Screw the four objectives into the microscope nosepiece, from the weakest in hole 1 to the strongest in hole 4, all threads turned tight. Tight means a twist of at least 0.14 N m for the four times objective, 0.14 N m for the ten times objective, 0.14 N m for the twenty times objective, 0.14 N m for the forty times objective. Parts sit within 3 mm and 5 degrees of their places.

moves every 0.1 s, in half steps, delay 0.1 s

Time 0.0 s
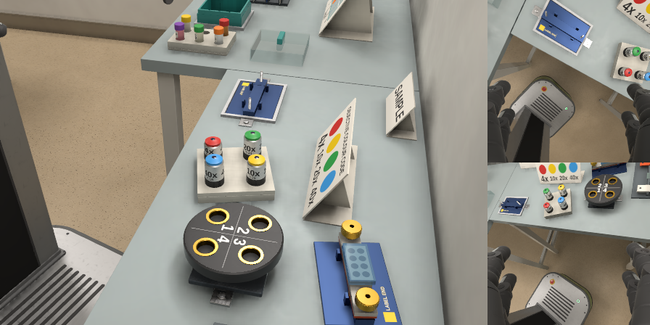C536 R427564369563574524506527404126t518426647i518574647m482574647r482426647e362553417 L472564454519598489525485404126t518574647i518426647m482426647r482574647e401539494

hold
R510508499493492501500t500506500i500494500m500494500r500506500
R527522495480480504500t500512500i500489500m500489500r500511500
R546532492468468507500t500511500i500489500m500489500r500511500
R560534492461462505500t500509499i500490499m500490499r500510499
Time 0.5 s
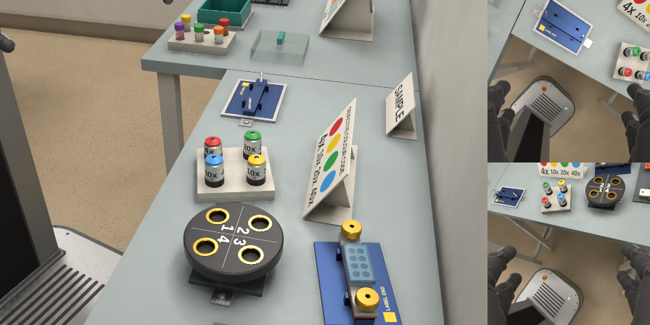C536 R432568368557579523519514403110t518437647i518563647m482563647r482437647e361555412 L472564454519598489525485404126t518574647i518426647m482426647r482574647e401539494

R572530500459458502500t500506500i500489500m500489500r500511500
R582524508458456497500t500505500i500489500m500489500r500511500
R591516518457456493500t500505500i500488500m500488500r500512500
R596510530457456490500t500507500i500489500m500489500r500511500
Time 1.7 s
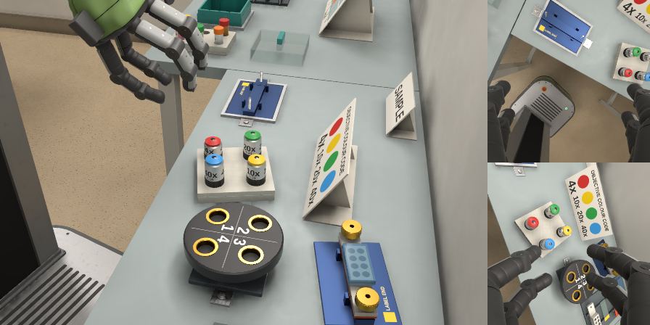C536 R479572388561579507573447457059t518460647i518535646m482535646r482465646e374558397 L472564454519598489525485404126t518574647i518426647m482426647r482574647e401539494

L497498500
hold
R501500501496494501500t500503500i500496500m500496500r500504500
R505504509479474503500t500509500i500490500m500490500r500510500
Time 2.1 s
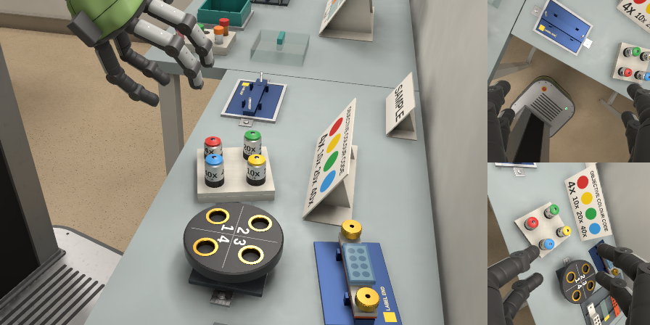C536 R479572388561579507574447458063t518460647i518539647m482539647r482461647e374558397 L472564454519598489525485404126t518574647i518426647m482426647r482574647e401539494

R507506517461450505500t500512500i500488500m500488500r500512500
R513510523450430507500t500512500i500488500m500488500r500512500
R514514525445420511500t500506499i500491498m500491498r500509498
R514514528445414514500t500517495i500475492m500475492r500525492
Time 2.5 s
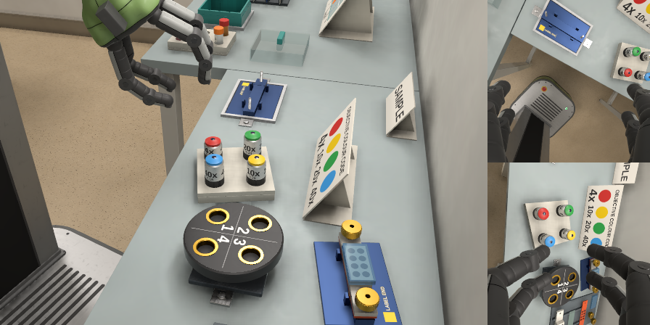C536 R482575392553584506583446516036t518474647i518526646m482526646r482474646e380557397 L472564454519598489525485404126t518574647i518426647m482426647r482574647e401539494

R514516528447412515500t500504499i500495499m500495499r500505499
R514516525451410517500t500512496i500485495m500485495r500515495
R513518523455408518500t500493503i500511504m500511504r500489504
R513520523459406520500
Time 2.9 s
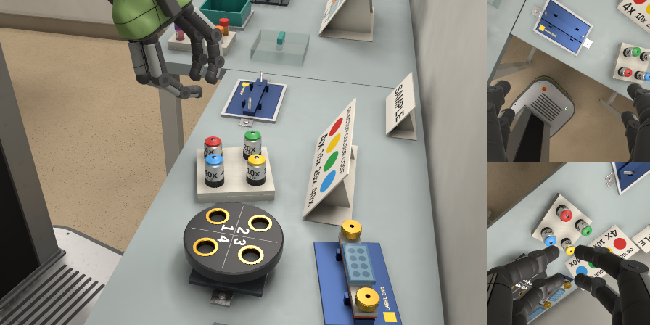C536 R485579398539592504553474580013t518484644i518513643m482513643r482488643e391553397 L472564454519598489525485404126t518574647i518426647m482426647r482574647e401539494

R511522522463404522500
R513522521469402522500
R512524519473400521500t500499500
R507526517478398520500
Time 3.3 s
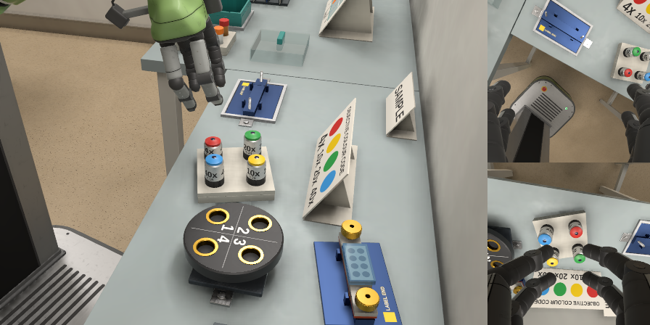C536 R487585402520598503486500599032t518476647i518524647m482524647r482476647e402548399 L472564454519598489525485404126t518574647i518426647m482426647r482574647e401539494

R508528515482398519500
R506528513486398518500
R504530510489398515500
R501532507492396512500
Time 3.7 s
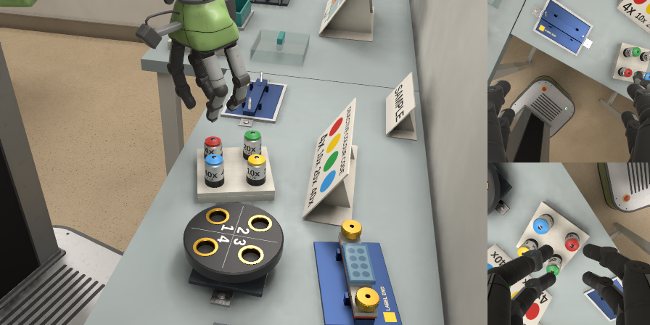C536 R489591405505600501421503561033t518476647i518524647m482524647r482476647e410542400 L472564454519598489525485404126t518574647i518426647m482426647r482574647e401539494

R501530504495400510500
R500528503498410504500
R499522501500428500500
R497512500500460500500
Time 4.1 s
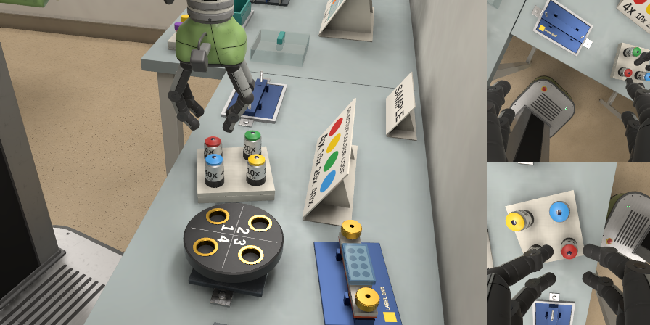C536 R489598406500600500400500499033t518476647i518524647m482524647r482476647e413541401 L472564454519598489525485404126t518574647i518426647m482426647r482574647e401539494

hold
hold
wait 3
R497498500
hold
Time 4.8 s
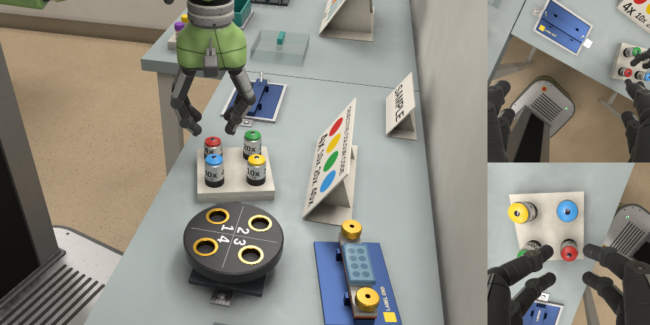C536 R489598406499600500400499494033t518476647i518524647m482524647r482476647e413541401 L472564454519598489525485404126t518574647i518426647m482426647r482574647e401539494

hold
R497514500t500504500i500497500m500497500r500503500
R494532500t500505498i500494498m500494498r500506498
R494542500t500515495i500478492m500478492r500522492
R497542500500498497500t500501500i500499500m500499500r500501500
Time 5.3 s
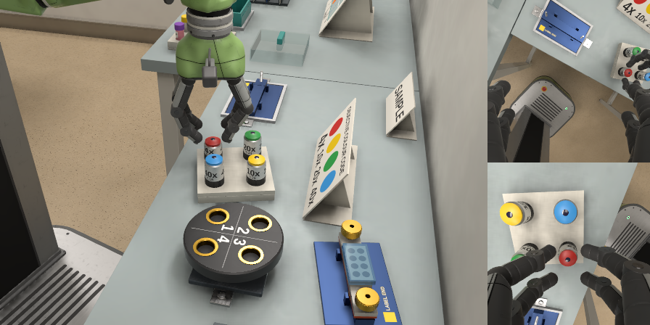C536 R488604406499600500400499494017t518483645i518516644m482516644r482484644e412542401 L472564454519598489525485404126t518574647i518426647m482426647r482574647e401539494

R500532500t500510498i500487496m500487496r500513496
R500520500t500495503i500509504m500509504r500491504
R497510500i500507503m500507503r500493503
hold
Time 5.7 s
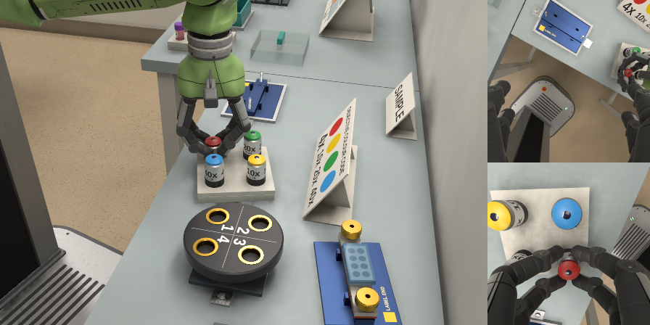C536 R489609406500600500400500493017t518483646i518516646m482516646r482484646e412544401 L472564454519598489525485404126t518574647i518426647m482426647r482574647e401539494

hold
Rt500499500
Rt500503500i500497500m500497500r500503500
Rt500506500i500495500m500495500r500505500
Ri500495500m500495500r500505500
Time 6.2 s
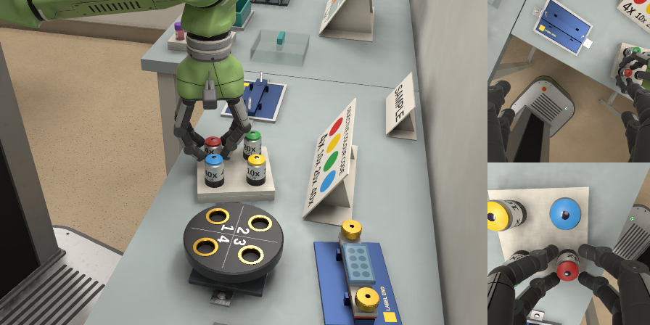C536 R489609406500600500400500493017t518484647i518517647m482517647r482483647e412544401 L472564454519598489525485404126t518574647i518426647m482426647r482574647e401539494

Rt500506500i500495500m500495500r500505500
Rt500506500i500495500m500495500r500505500
Rt500506500i500495500m500495500r500505500
Rt500506500i500494500m500494500r500506500
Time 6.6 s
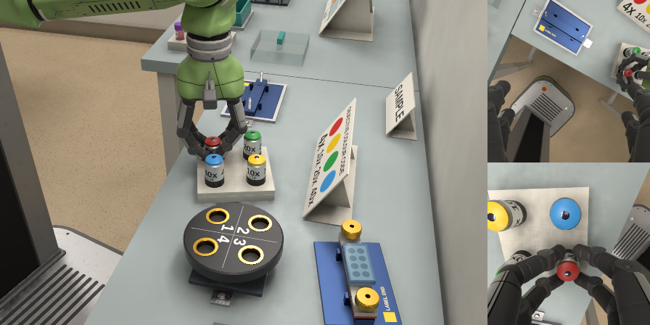C536 R489609406500600500400500493004t518491647i518511647m482511647r482489647e412544401 L472564454519598489525485404126t518574647i518426647m482426647r482574647e401539494

Rt500505500i500494500m500494500r500506500
Ri500494500m500494500r500503500
Rt500504498i500495497m500494497r500505497
Rt500508496i500490495m500490495r500511495
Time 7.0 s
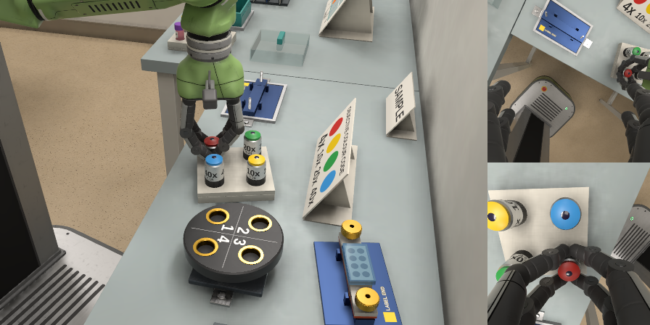C536 R489609406500600500400500493000t519494648i518508648m482507648r482492647e412544401 L472564454519598489525485404126t518574647i518426647m482426647r482574647e401539494

Rt500510495i500486493m500486493r500514494
Rt500511495i500484493m500485493r500515493
R499496499
R499492499t499510495
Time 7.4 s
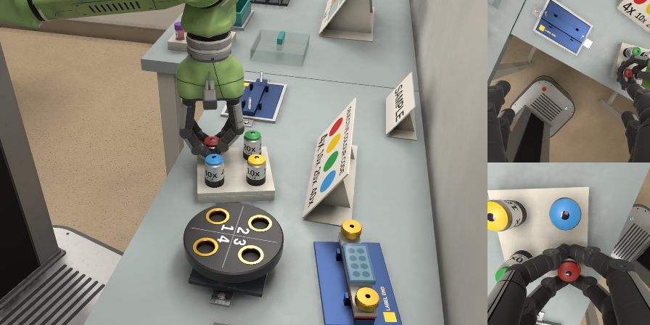C536 R489609406500600500400500493000t519496647i518507647m482506646r482494646e412544401 L472564454519598489525485404126t518574647i518426647m482426647r482574647e401539494

R499474499r500514494
R498454494500494500500
R500436470500464500500
R502430442500432500500
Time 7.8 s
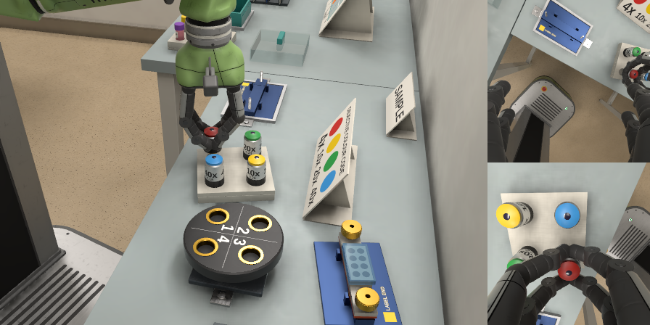C536 R489601403501600500402501482000t519496647i518507647m482506646r482495646e412542400 L472564454519598489525485404126t518574647i518426647m482426647r482574647e401539494

R505442418499418501500
R506462404499416501500
R507480396500414503500
R507492396500414500500
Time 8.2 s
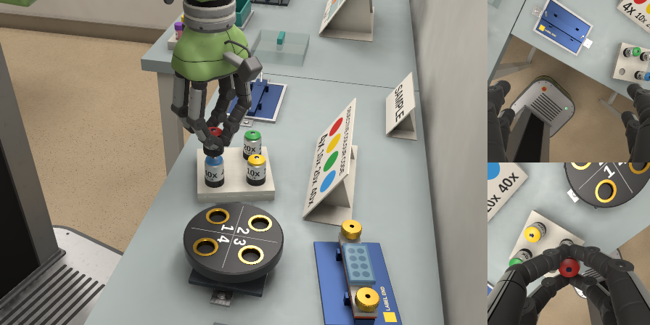C536 R490592383500600500431500428000t519496647i518507647m482506646r482495646e415536393 L472564454519598489525485404126t518574647i518426647m482426647r482574647e401539494

R505506400500416500500
R503522409499422499500
R502530442499448499500
R500530476499476499500
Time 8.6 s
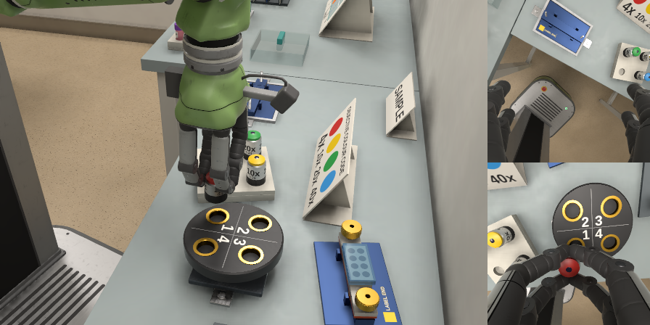C536 R492596365500600501477501403000t519496647i518507647m482506646r482495646e418533385 L472564454519598489525485404126t518574647i518426647m482426647r482574647e400539494

R499516496
hold
R497498503
hold
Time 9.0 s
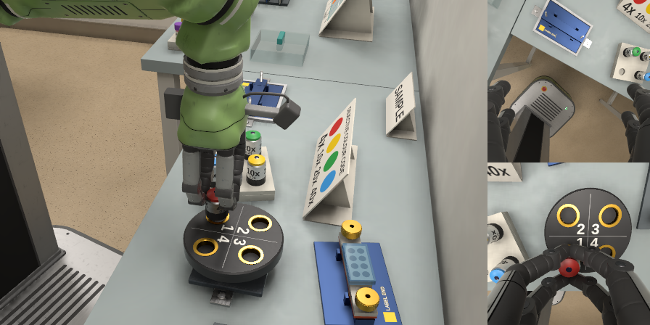C536 R492598364500600500480500402000t519496647i518507647m482506646r482495646e417534385 L472564454519598489525485404126t518574647i518426647m482426647r482574647e400539494

hold
R500496503
R500496503499500501500
R500498503
R499504501500500500500
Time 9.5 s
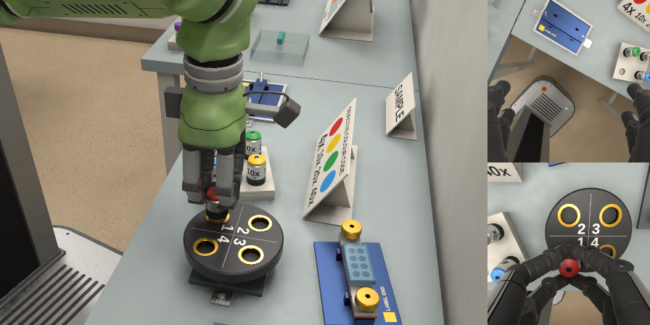C536 R492598364500600500480500402000t519496647i518507647m482506646r482495646e418533385 L472564454519598489525485404126t518574647i518426647m482426647r482574647e400539494

R497506500
R497504500
R499502501
R497504500500504500500
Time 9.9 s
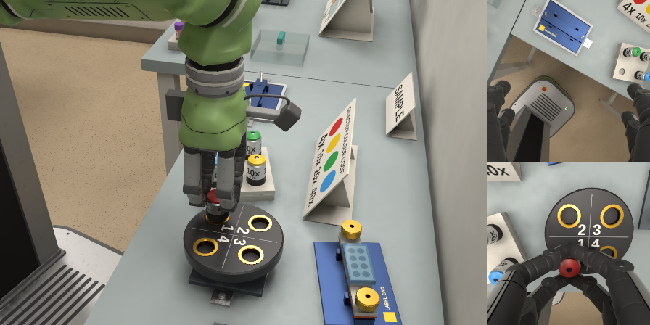C536 R492599364500600500480500402000t519496647i518507647m482506646r482495646e418534385 L472564454519598489525485404126t518574647i518426647m482426647r482574647e400539494

R497504500500524500500
R499504501500548500500
R499506501500578500500
R497506500500602500500
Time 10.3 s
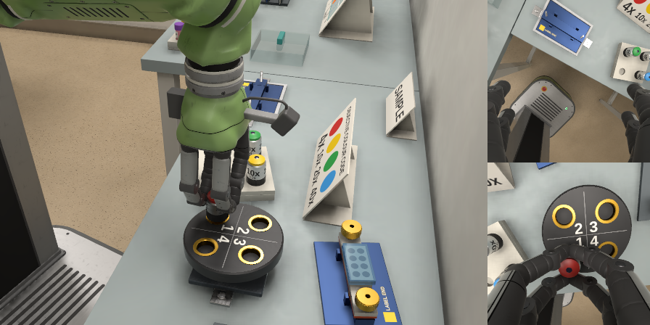C536 R492599364500600500457500410000t519496647i518507647m482506646r482495646e418535385 L472564454519598489525485404126t518574647i518426647m482426647r482574647e401539494

R497508500500614500500
R499510499500616500500
R499510499500616500500
R497510500500616500500
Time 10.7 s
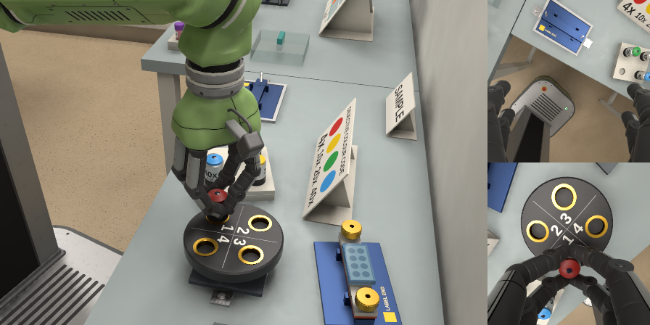C536 R492600364500600500404500471000t519496646i518507647m482506646r482495646e418537385 L472564454519598489525485404126t518574647i518426647m482426647r482574647e401539494

R497510500500618500500
R497508500500616500500
R496508498500616500500
R496508498500616500500
